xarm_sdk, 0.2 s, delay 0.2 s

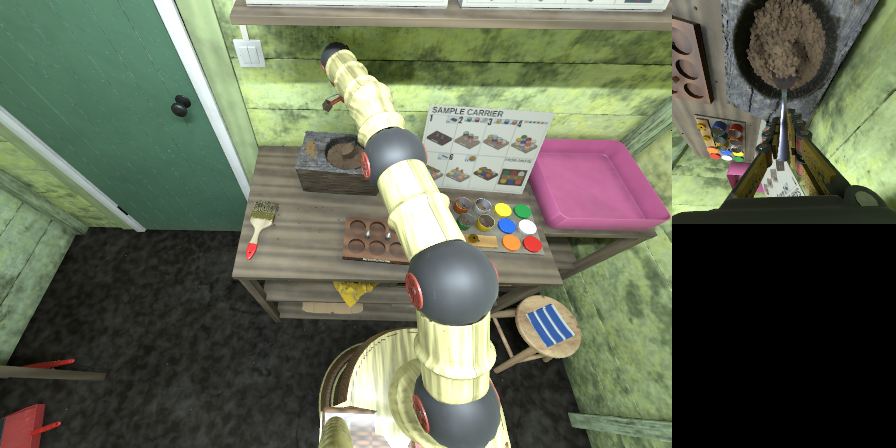R 814 108 1026, 7 -40 -92, 97 23 -3, 10. Base. Head 2 60. Camera 48 197 1716, 50 1 -87, 3 -100 0
arm.set_servo_cartesian([814.4, 108.1, 1025.6, -178.3, 23.7, 104.0])
arm.set_gripper_position(65)
base.move(0.0, 0.0, 0.0)
head.move(1.7, 59.6)

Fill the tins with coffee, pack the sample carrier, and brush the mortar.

arm.set_servo_cartesian([814.7, 108.1, 1025.4, -178.6, 24.1, 103.9])
arm.set_gripper_position(0)
